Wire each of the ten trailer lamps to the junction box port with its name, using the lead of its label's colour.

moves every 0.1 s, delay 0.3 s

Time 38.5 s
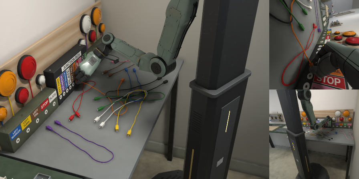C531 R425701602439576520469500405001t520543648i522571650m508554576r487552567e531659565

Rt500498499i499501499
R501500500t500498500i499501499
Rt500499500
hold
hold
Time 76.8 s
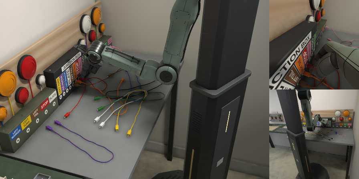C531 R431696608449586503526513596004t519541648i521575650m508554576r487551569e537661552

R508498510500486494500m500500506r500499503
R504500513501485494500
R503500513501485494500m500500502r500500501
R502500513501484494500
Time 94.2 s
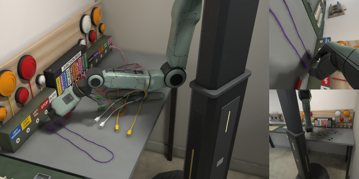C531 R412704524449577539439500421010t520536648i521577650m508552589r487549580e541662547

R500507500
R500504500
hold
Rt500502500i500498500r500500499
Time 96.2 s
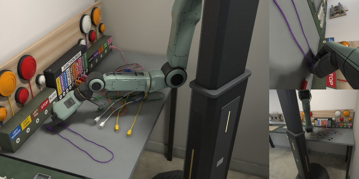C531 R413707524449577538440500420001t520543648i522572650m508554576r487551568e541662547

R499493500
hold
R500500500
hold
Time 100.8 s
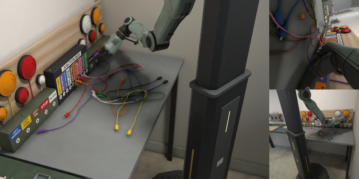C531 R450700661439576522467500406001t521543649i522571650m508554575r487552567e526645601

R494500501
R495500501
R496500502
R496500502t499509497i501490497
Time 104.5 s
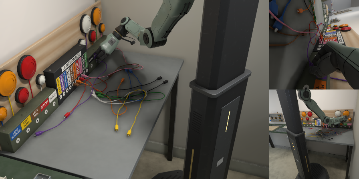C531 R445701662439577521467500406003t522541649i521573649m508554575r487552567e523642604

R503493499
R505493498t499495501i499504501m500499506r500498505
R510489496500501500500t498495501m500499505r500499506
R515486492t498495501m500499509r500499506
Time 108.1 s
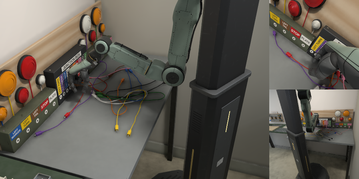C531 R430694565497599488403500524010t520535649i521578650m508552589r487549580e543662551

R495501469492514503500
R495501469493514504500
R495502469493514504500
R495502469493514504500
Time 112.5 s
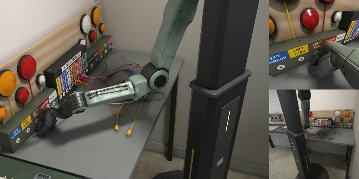C531 R397709508449582475456500590000t520544648i522571650m508552585r487549575e520657534

R501498500
R503495499m500500497r500501497
R506491498
R508488498m500501497r500501497
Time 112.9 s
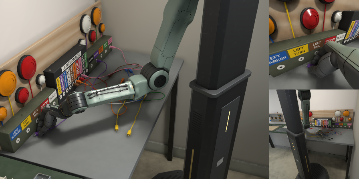C531 R397709508449582475456500590000t520544649i522571650m508553580r487549571e520657534

R509486498
R509487498
R506490498
R504494499
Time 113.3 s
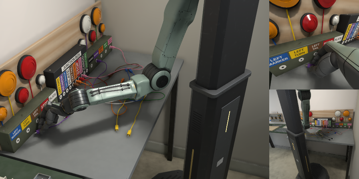C531 R399705507449582475456500590000t520544649i522571650m508553577r487550568e522657535

R502497499
hold
hold
hold
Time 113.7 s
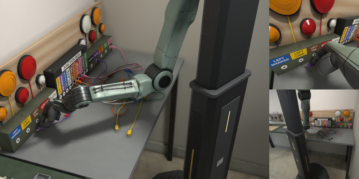C531 R402701507449582475456500590000t520544649i522571650m508554576r487551568e524658535

R505500502500502500500
R511500504500505500500
R520500507500508501500
R529501510501512500500
R537501513500516500500
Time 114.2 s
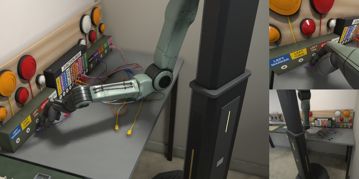C531 R403701507449582475457500590000t520544649i522571650m508554576r487551568e525658535

R541502514500518500500t503518494r500501500
R541502514501518500500
R539501515501518500500
R532498520500517500500
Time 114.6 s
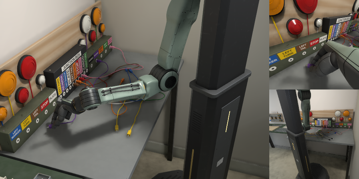C531 R415701511445582485474500596000t520544649i522571650m508554576r487551568e531660537

R521493526500516500500
R507490533500515499500
R495489538500514499500
R487490543500513499500
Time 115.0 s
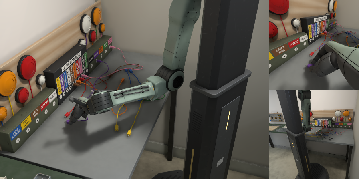C531 R432701518442581500500500600000t521544649i522571650m508554576r487551567e537661539

R483493546501513500500
R482496548501513500500
R483499548500513500500
R485502547500513500500
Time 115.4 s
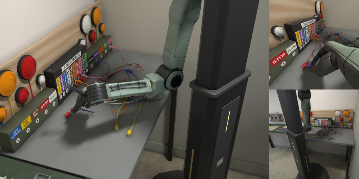C531 R432697535444582512521500598000t521544649i522571650m508554576r487551567e535661540

R486504543501513501500
R488507535501510500500
R489509525501506500500
R492509514501503500500
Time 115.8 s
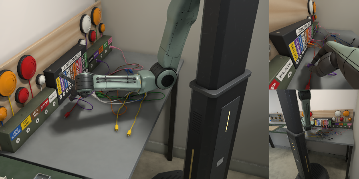C531 R426696557447582522539500592000t521544649i522571650m508554576r487551567e528660541

R494506505
R497503501500501500500
hold
hold
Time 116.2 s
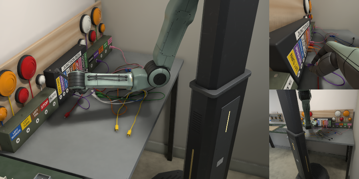C531 R421700569450582528548500587000t521544649i522571650m508554576r487551567e522658542

hold
R498501502500497501500
R496501503500494501500
R494501503500495500500
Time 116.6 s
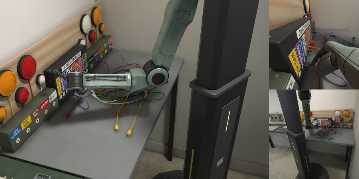C531 R421701569450582529549500587000t521544649i522571650m508554576r487551567e521658542

R494500502500496500500
R494500501
R496501501
R496500501
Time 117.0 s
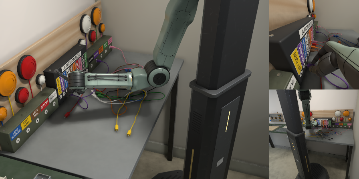C531 R418701570448582525544500590000t521544649i522571650m508554576r487551567e522658543

R496500501
R496501500
R496501500
hold
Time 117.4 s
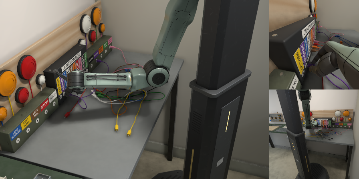C531 R417701570448582525543500591000t521544649i522571650m508554576r487551567e522658543

hold
R496500501t502519493i503480493
Rt502520492i503479492
R495501500t503521492
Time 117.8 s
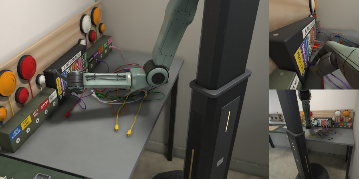C531 R417701570448582525543500590000t520544648i522572650m508554576r487551567e521658543

R494501500i504478492
R494500500
R493500500
R493501500
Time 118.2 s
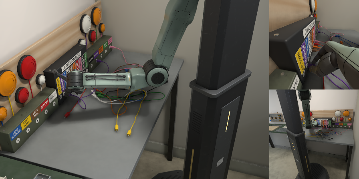C531 R416701570448582525543500590000t520545648i521572650m508554576r487551567e521658543

R492501500
R491501500
R491501500
R492501500
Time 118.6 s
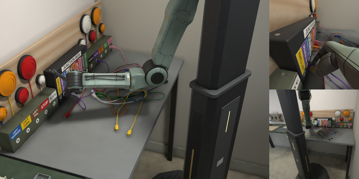C531 R416701570448582525543500590000t520545648i521572650m508554576r487551567e520658543

hold
R493501500
hold
hold
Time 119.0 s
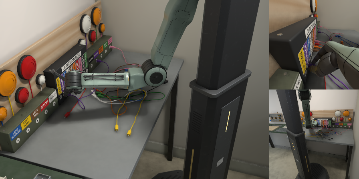C531 R415701571448582525543500590000t520545648i521572650m508554576r487551567e519657543

R498500500t503515495i503482494
R501500500t502510497i502487496
R501500500t500504499i500496499
Rt499501500i500501500
Rt499500499
Ri500501500
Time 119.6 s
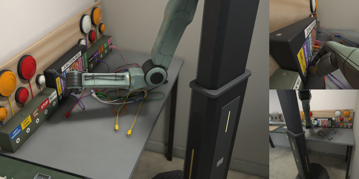C531 R415701571448582525543500590000t521545648i521572650m508554576r487551567e520658543

Rt500500499
Rt500498500i500502500
hold
R501499500
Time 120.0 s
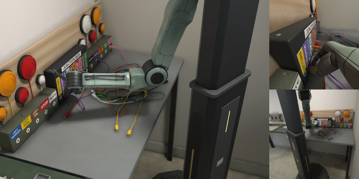C531 R415701570447581525542500591002t520543648i521574651m508554576r487551567e520658543

R500498500t500498500i500500499m500499505r500498504
R500498500t500497500i500499499r500497507
R501495500m500498506r500497508
R502493499i500499500m500500507r500499507
R503493499r500500505
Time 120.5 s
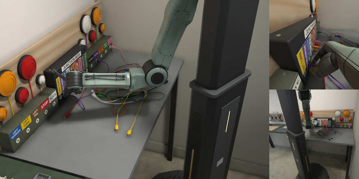C531 R416701570447581525542500591004t520541648i521576650m508553577r487551568e520658543

R505493499t500497500i500502500m500501505
R510490497500499500500r500500502
R516486495500498500500i499502500m500500503
R518486494500496500500
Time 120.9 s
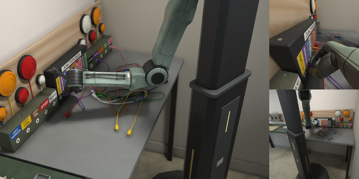C531 R416698570447581525542500591006t520539648i521575650m508552586r487548578e521658543

R517489494500493499500
R512494495500488499500
R506499496500485499500
R502502497500484499500
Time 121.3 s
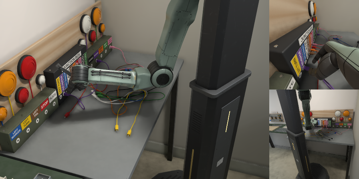C531 R422693568447581523539500592010t520536648i521577650m508552589r487548580e527660544

R500503497500483499500
R499503497500482500500
R499503497500482500500
R500503497500482499500
